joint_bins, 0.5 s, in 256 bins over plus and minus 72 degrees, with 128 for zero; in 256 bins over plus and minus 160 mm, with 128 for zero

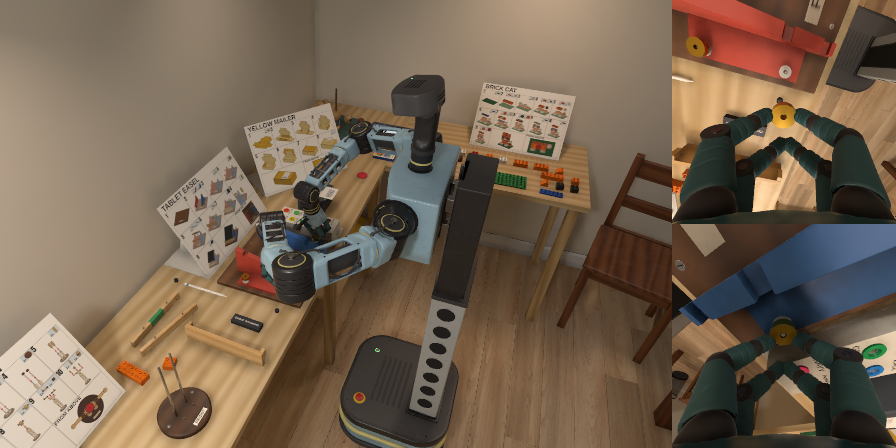R joints 77 27 -102 97 78 -90 99, 401 -123 51, -12 -25 -96, 90 -43 0, 15, tips 17 -15 129, 19 15 130, -19 5 131, -19 -5 131. L joints 101 62 -114 121 88 -75 73, 398 225 142, 0 0 -100, -97 -26 0, 19, tips 19 17 130, 19 -18 130, -19 -3 130, -19 6 130. Torso joints 713. Base. Camera -121 1133 1212, 27 -73 -64, -93 -35 1

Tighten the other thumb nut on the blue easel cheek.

128 130 127 129 128 127 128 0 128 128 128 128 128 128 128 128 128 128 128 128 128 128 128 128 128 128 128 10 128 128 128 127 128 128 128 128 128 128 128 128 128 128 128 128
